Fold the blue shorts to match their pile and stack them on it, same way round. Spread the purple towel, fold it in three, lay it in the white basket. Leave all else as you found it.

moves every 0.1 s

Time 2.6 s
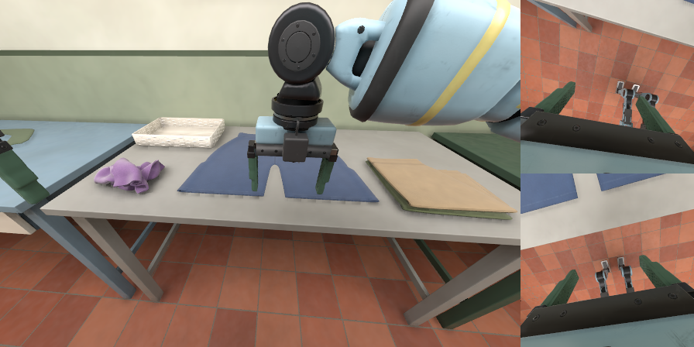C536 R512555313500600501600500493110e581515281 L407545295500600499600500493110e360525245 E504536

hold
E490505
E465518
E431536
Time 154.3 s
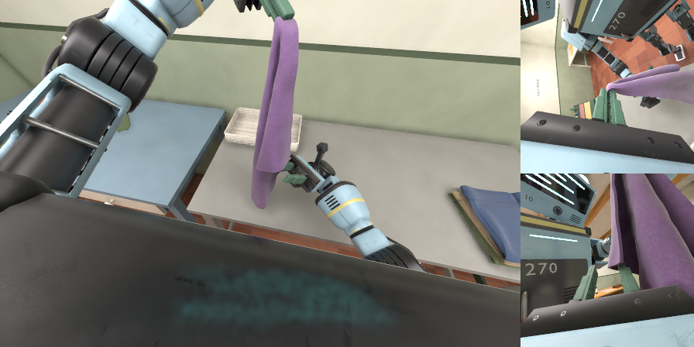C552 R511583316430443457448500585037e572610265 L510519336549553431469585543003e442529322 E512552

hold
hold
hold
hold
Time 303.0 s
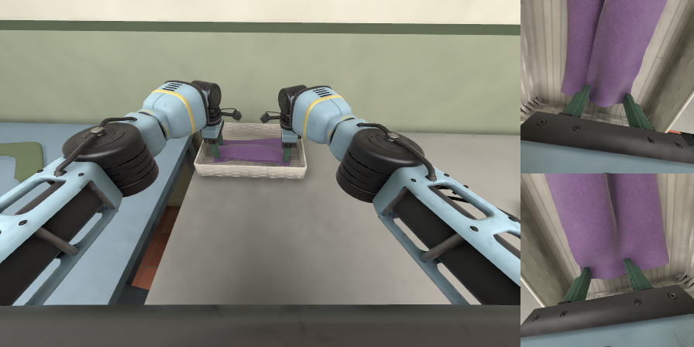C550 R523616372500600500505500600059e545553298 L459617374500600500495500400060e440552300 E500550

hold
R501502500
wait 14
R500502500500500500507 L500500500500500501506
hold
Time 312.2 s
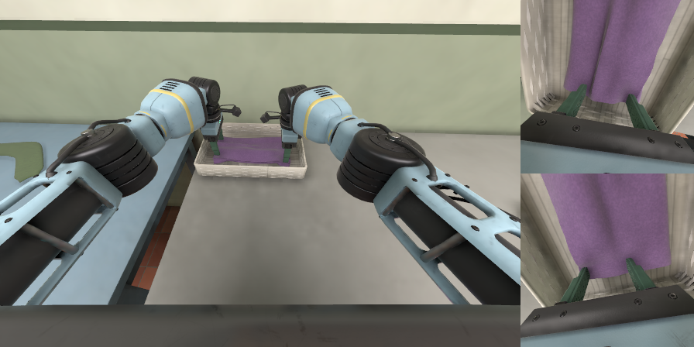C550 R523616372500600500505500600066e546554298 L459615377500600506495506400071e439553300 E500550

L500501501500500500500
Le503507498
hold
Le502506498
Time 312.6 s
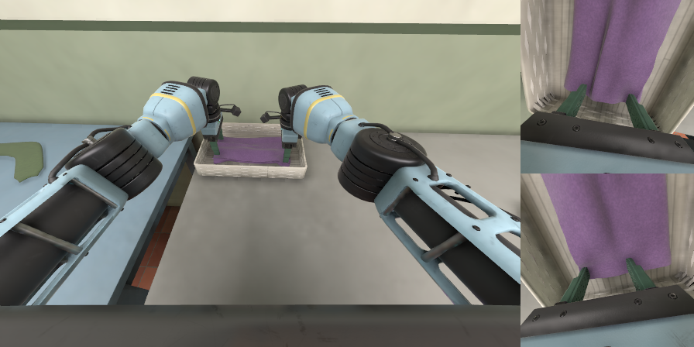C550 R523616372500600500505500600066e546553298 L459614377501600506495506400071e440555299 E500550

hold
Le503505498
hold
L500501500e504506498
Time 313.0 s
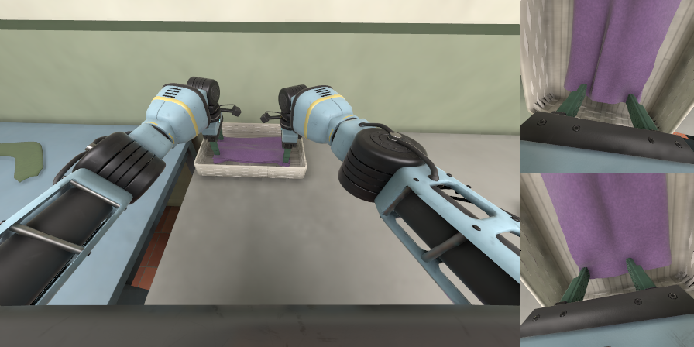C550 R523616372500600501505500600066e546553299 L459615377501600506495506400071e441557299 E500550

Le506506497
hold
Le504502498
hold
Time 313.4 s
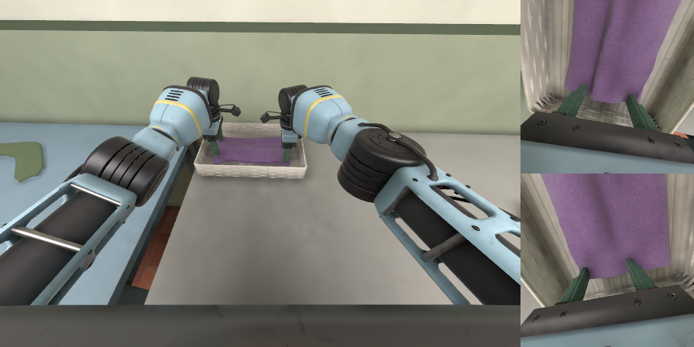C550 R523616372500600501505500600066e546554298 L459614377501600507495507400071e443559299 E500550

Le506503498
hold
Le507502498
L500501503500500500489
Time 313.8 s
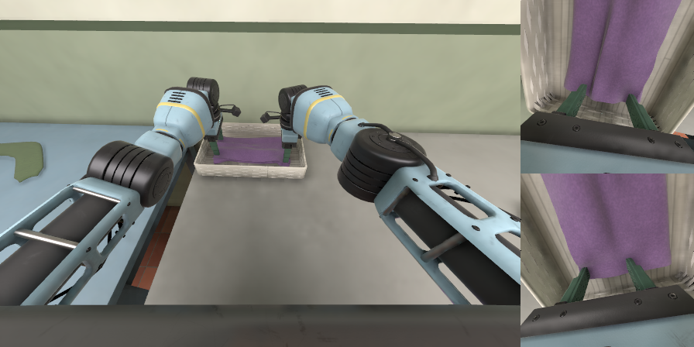C550 R523616372500600501505500600066e546553298 L459614377501600507495507400071e445559298 E500550

L501505504500500500500e509471503
L500506503e507471503
L499508500e502494501
L499507500e498510499
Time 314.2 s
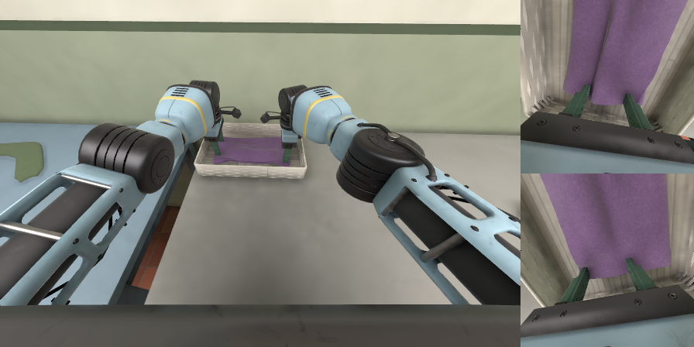C550 R523617372500600501505499600066e546554298 L459617378501600506495506400060e448552299 E500550

L499504500
hold
hold
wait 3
L500502500
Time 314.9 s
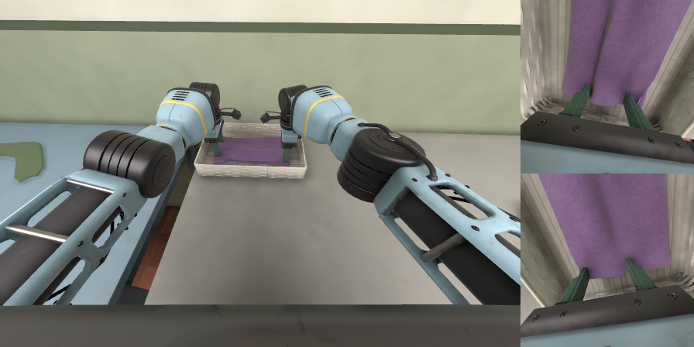C550 R523616372500600501505499600066e546554298 L459618378501600506495506400060e447554299 E500550

L500503500
L500504500
L500504500
hold
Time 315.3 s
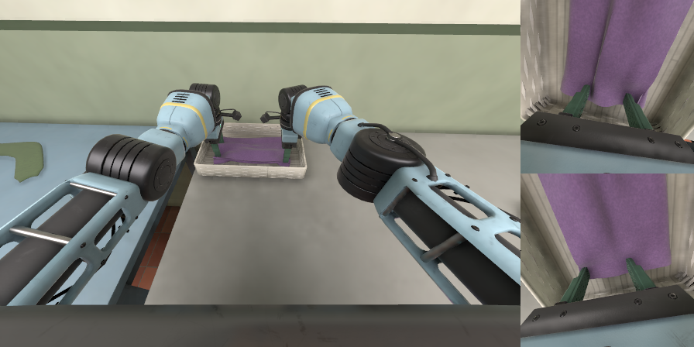C550 R523616372500600501505499600066e546554298 L459619378501600507495507400060e447556299 E500550

L500503500
hold
hold
Le502491502
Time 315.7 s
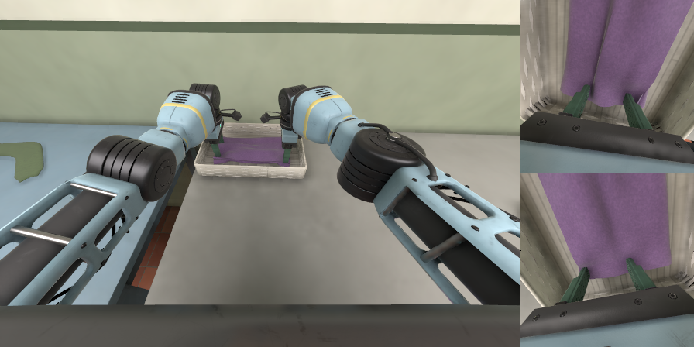C550 R523616372500600501505499600066e546554299 L459619378501600507495507400060e447556299 E500550

L500503499499500500503
L500503498e499506500
L500504498499500500508e497514499
L499504498
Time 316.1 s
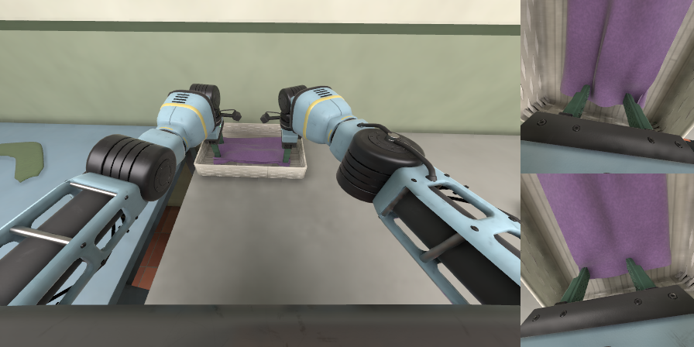C550 R523617372500600501505499600066e546554298 L459619377500600506495506400060e447556299 E500550

L499503498499500500514
R501502499 L499504498
L500504497499500500503
L499504498
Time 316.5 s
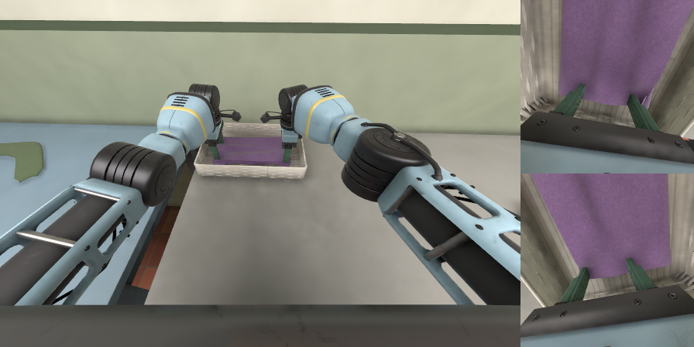C550 R523616372500600501505499600066e548554299 L459619376500600505495505400076e446560298 E500550

R501503500 L499504498499500500500
R502503500 L498504498
hold
R503502500 L497504500
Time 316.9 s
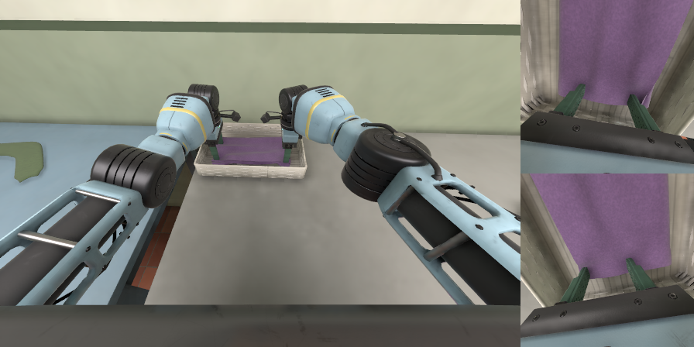C550 R524616372499600501505499600066e548554299 L458619376501600504495504400076e445561298 E500550

R503502500 L497503500
R503503500
hold
hold
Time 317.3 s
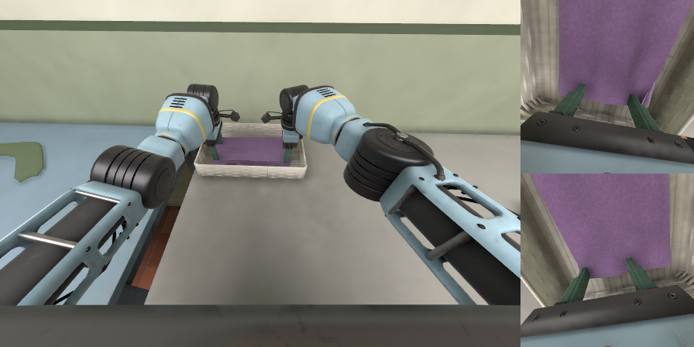C550 R524616372499600501505499600066e549554299 L458619376501600504496504400077e445561298 E500550

R501500500 L499501500
R501496500 L499498500
R501493501501500499500 L500494500
R501492501502500499505 L500491500502500501500
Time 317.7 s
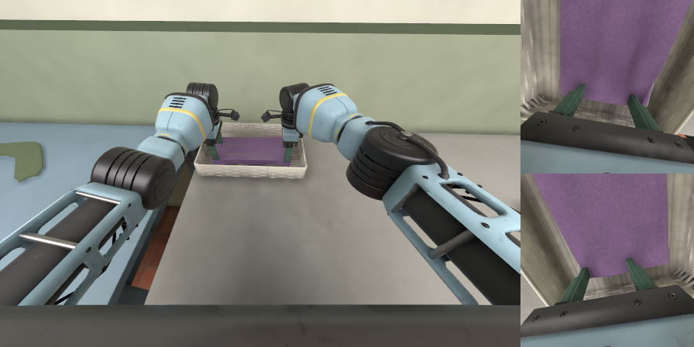C550 R524615372500600500505500600066e551553299 L458618375501600503495503400077e445562298 E500550

R500490500505499499500 L500490498504500501500
R500491498507499499500 L499491495505500500500
R501494498507500499500 L499494494505500500500
R500498498505500500504 L500498493504500500500
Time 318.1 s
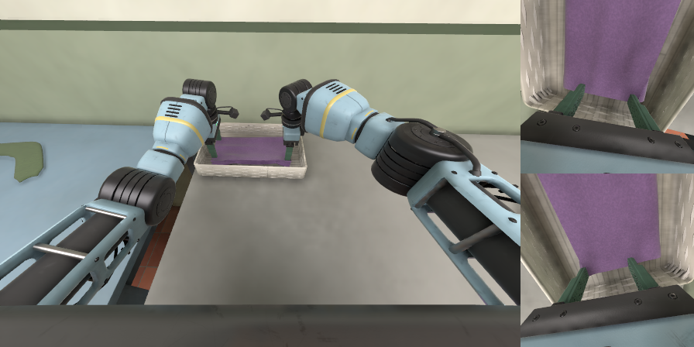C550 R524611371502600509504491600071e563552300 L458614374500600510495510401077e442573294 E500550

R500500499504500500500 L499500492503500500500
R500501498503500500500 L498501492503500500500
R500501498 L498501492
R500501499501500500500 L498501492501500500500
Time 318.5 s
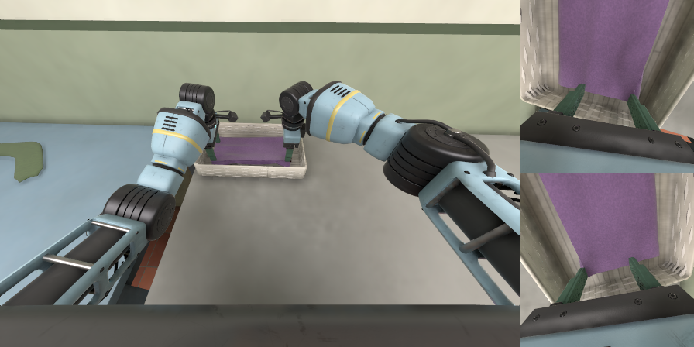C550 R524611371502599514505485599075e568552300 L457614370500599515495515401077e439581291 E500550

L499501495
hold
R501500500
hold
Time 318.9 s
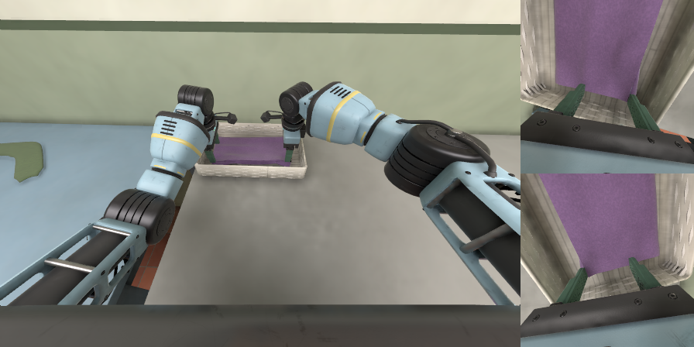C550 R524611371502599515505485599075e568552300 L457614369500599515496515401077e439583290 E500550

R500500500
hold
R499501500 L501501500
R499503500500500501500 L502503500
R498505500 L503505500501500499500
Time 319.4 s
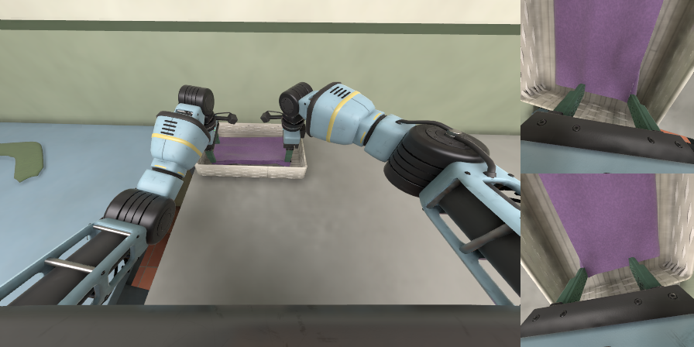C550 R524612371501599515505485599075e568553300 L457614369500599515495515401077e439583290 E500550

R498506499501500501500 L504506499
R498504499
R500502500 L501501500500501500500
hold
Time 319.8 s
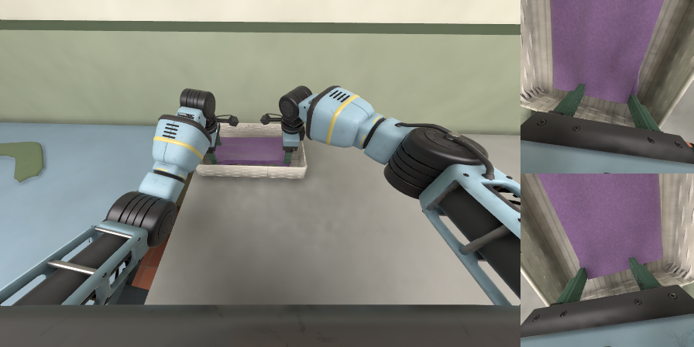C550 R524614370501599516505484599075e569554300 L459616369501599516495516401077e439584289 E500550

hold
hold
R500501500 L500501500
R500502500 L500502501
R500503501 L500503501
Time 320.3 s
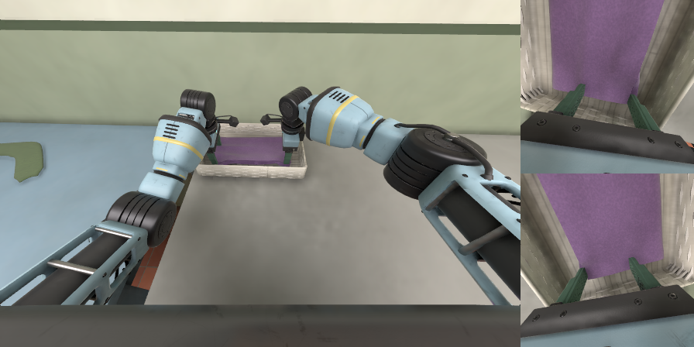C550 R524614370500599516505484599075e569554300 L458616369501599516495516401077e439584289 E500550

R500503501 L500503500
R500503500 L500503500
R500503500 L500503501
L500503501
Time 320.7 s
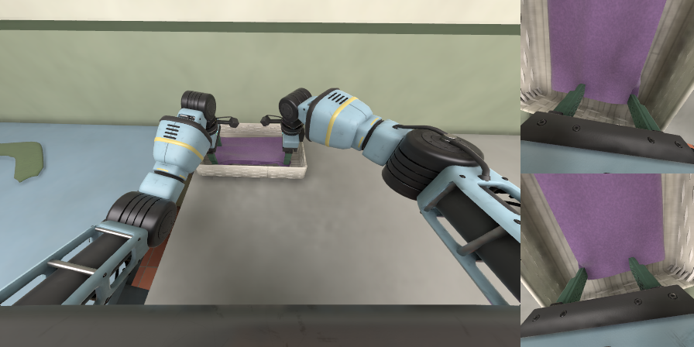C550 R524615371500599516505484599075e568555300 L458617369501599516495516401077e439584289 E500550

R500502500 L500503500
R500502500 L500503500
R500503501
R500503501500499500503 L500503501
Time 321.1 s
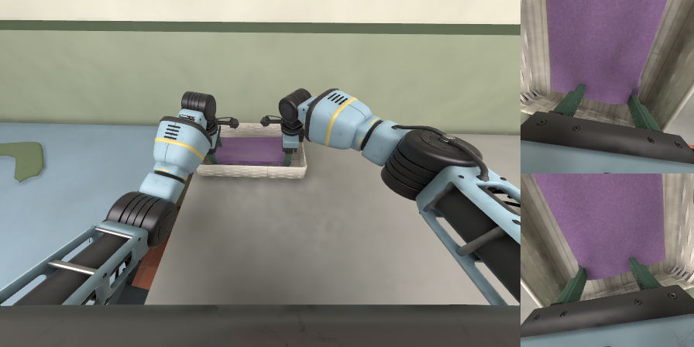C550 R524616371500599516505484599076e568555300 L458618369501599516495516401077e439584289 E500550

hold
R500502500500500500500
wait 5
R501503500 L499503501
R502503500 L498503501
R503503500 L497502500
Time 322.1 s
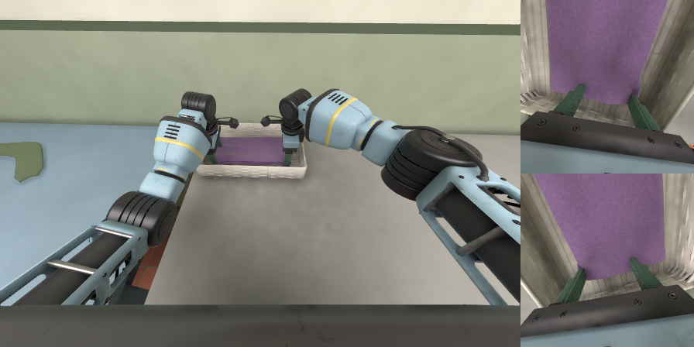C550 R524616371500599516504484599078e568555300 L458618369501599515495515401077e439584289 E500550

R504503499 L497503501
R504503499 L496503501
R504503500 L496503501
R504503500 L496503501
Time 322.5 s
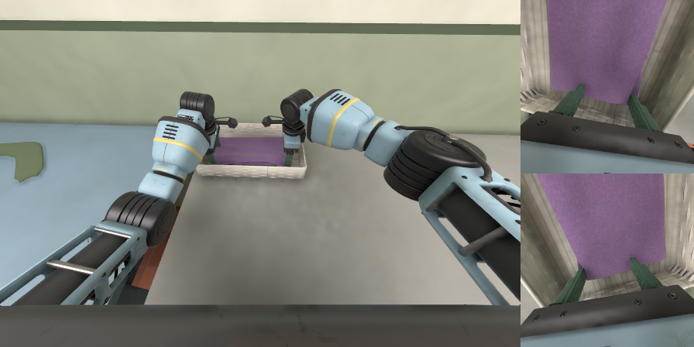C550 R525616371500599516504484599078e569555300 L457618369501599516495516401077e439584289 E500550

R504504500 L496503500
R505504500 L496503500
L496504501
hold
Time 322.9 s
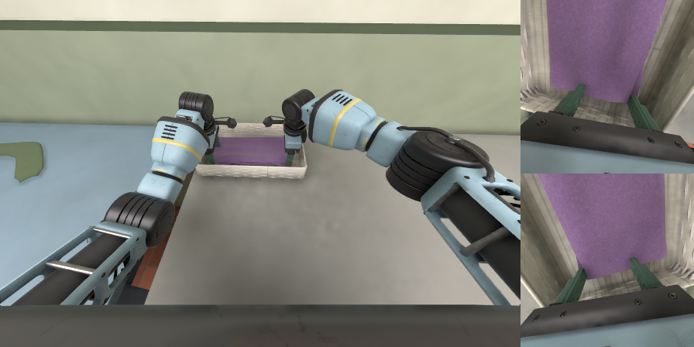C550 R525616370499599516505484599078e570555299 L457618369502599516495516401077e438585289 E500550

R503503501
hold
hold
R501497501 L499497500
R500490501 L500491500
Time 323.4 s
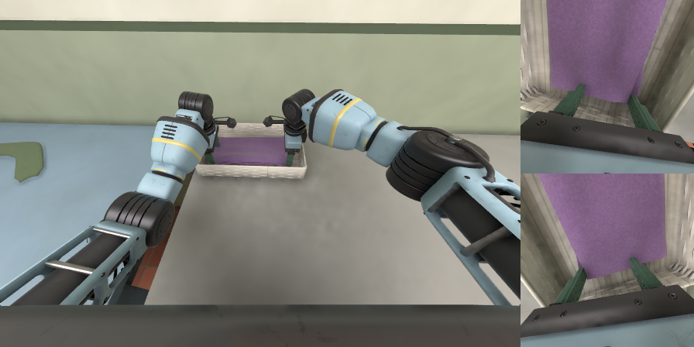C550 R525615370500599515505485599078e570555299 L457617369502599515495515401077e438584289 E500550

R499483501 L500483501
R500477500 L500477500500500500503
R500473500 L500473499
R500472500500500500509 L500472499500500500508
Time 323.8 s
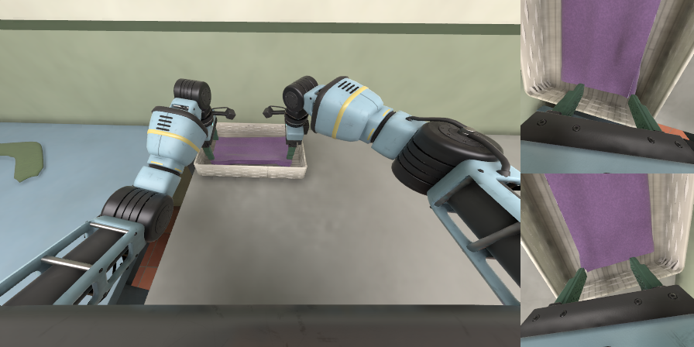C550 R525606370500599516504484599078e571551300 L457609369501599516495516401080e438581291 E500550

R501470498 L499470499
R502469496500500500511 L499470497500500500504
R502471494e507483500 L498471496
R503474493 L498472496500500500503e487486505
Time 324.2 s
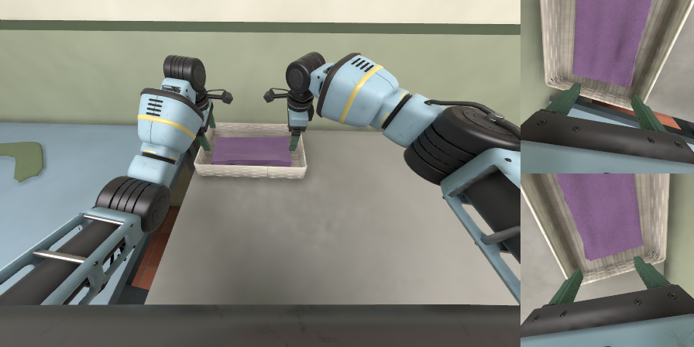C550 R526593369500599516504484599092e574544300 L456596368501599516495516401091e438576293 E500550

R505476491 L498473494501500500500e468482507
R507478488501500500505 L497477490e461482505
R509478484 L496478486501500500500e462482502
R512480482501500499500 L497478483502500500504e465483499
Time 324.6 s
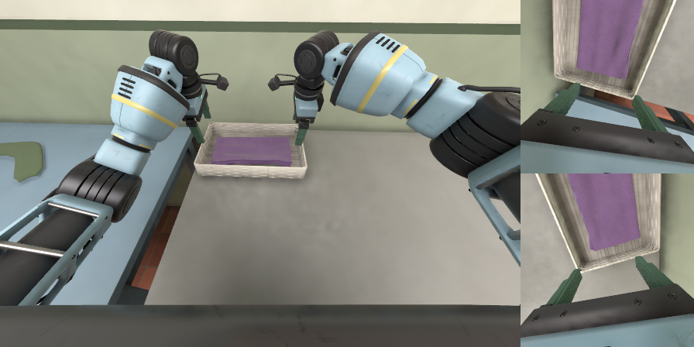C550 R529583363500598517504483598097e581539298 L455584364501598518495518402094e424568295 E500550

R514482480502500499500 L497480481502500500500e468485497
R515484478503500500500 L496483479502500499500e469487496
R516486476502500500500 L496485478502500499500e472490495
R516487476502500499503 L497486477502500500500e475491494
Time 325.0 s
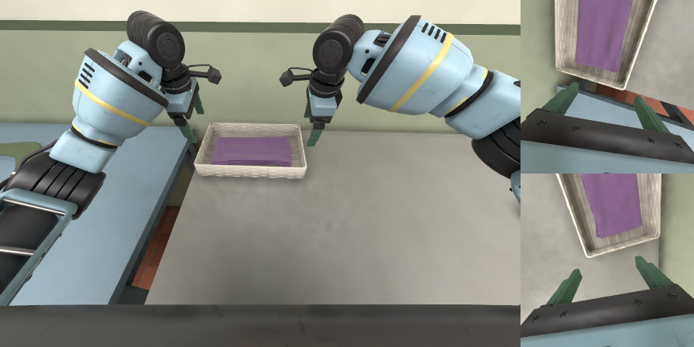C550 R535576354501598521504479598097e593537294 L453576356501598522496522402098e410563294 E500550

R516489477502500499500 L497489478502500500500e478492494
R516492477502500500500 L496490479502500500500e479493493
R515494478502501500500 L497493480502500500500e482495493
R513495481502500499500 L498495482502500500500e485496494
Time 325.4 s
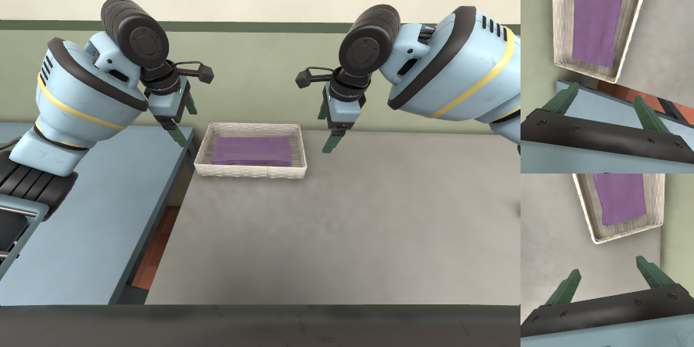C550 R542572344502597525505475597100e604535289 L452572346500597526496526403098e401560291 E500550

R507498489 L499497489
R502500497500500500500
hold
hold
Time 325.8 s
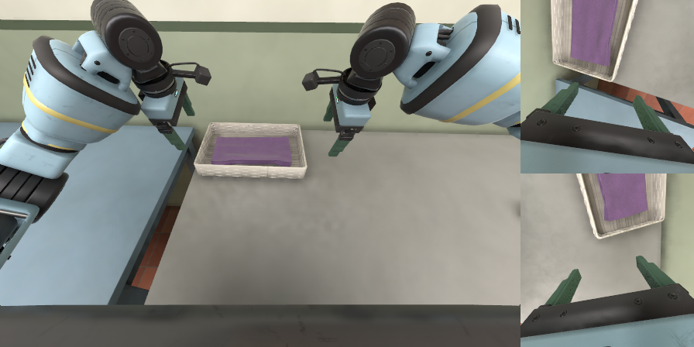C550 R544571341502596526504474596100e607535287 L452571343500596526496526404098e399559290 E500550

hold
hold
hold
R500500500
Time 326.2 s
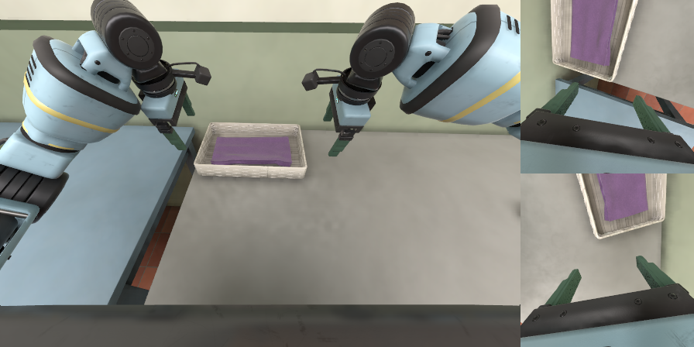C550 R544571341502596526504474596100e607535287 L452571343500597526496526404098e399559290 E500550

hold
hold
hold
hold
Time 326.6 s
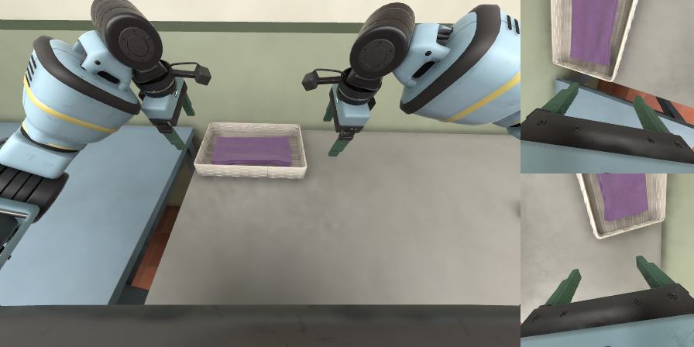C550 R544571341502597526504474596100e607535287 L452571343500597526496526404098e399559290 E500550

done
